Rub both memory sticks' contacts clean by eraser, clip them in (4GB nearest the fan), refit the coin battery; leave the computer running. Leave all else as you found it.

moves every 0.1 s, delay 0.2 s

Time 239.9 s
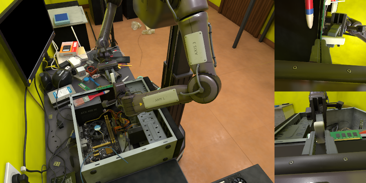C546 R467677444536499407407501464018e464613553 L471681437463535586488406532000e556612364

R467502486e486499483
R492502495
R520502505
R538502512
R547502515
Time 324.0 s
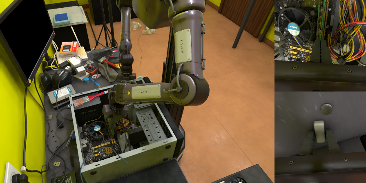C546 R485725463500593463600499497032e483619555 L469708392475596489590527534000e541604353

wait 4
L500499502
hold
hold
hold
L501505500
L500510500
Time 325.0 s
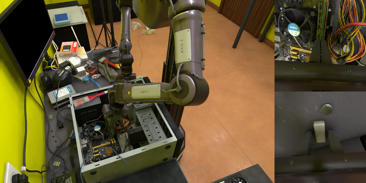C546 R485725463499593463600499497034e483619555 L469708392475596489590527534000e541604354

L500511500
L501508500
L501506500500499500500
L501504501
L501502501
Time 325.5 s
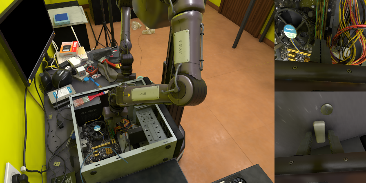C546 R484725463500593463600499497034e483619555 L469712392475596489590527534000e540606355

hold
hold
hold
L502501501
L503501501500501500500
L504501501
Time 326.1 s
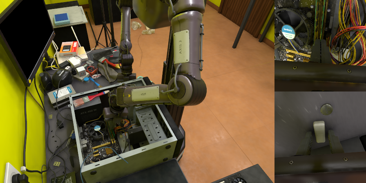C546 R485725463499593463600499497034e483619555 L469713392475596489590527535000e540606355

L504501501
L505501501
L505501502499501499500
L505501502
hold
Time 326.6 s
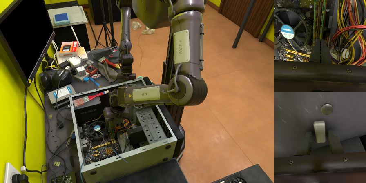C546 R484725463500593463600499497034e483619555 L470713392474596490590528534000e540606355

hold
hold
hold
L500499500502500494500
L498497499504500489500
L496494499503500491500
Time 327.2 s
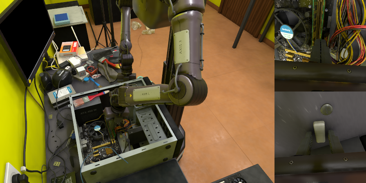C546 R485725463500593463600499497034e483619555 L470713392474596489590528534000e541606355

L497492499
L499491500498500504500
L501490500496500511500
L503493501497500509500
hold
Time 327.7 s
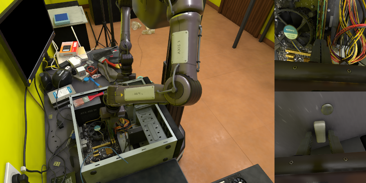C546 R484725463500593463600499497034e483619555 L468710392482598492592519535000e538607356

hold
hold
hold
hold
L502506501
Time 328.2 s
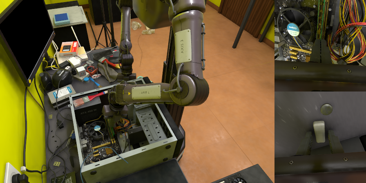C546 R484725463500593463600499497034e483619555 L469709392475596489590527534000e541605354

L502512500
L501511500
L500507501500499500500
hold
L501501501
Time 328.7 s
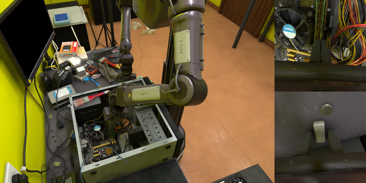C546 R485725463499593463600499497034e483619555 L469712392475596489590527534000e540606355

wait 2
L501501501
L502501501
L503501501500501500500
L504501501
L504501502
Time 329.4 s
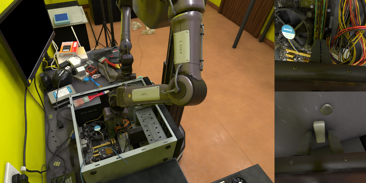C546 R485725463499593463600499497034e483619555 L469713392475596489590527535000e540606356

L505501502
L505501502500501499500
hold
hold
hold
